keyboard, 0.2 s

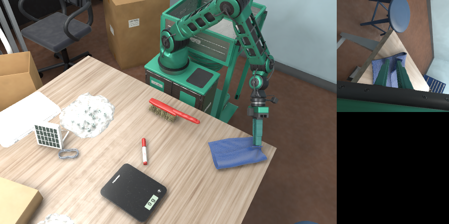R 457 1016 749, 2 71 -71, 3 -71 -71, 22. Camera 1046, 4 74 67, 100 -5 0

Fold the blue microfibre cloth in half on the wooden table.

> a3 r19 w8
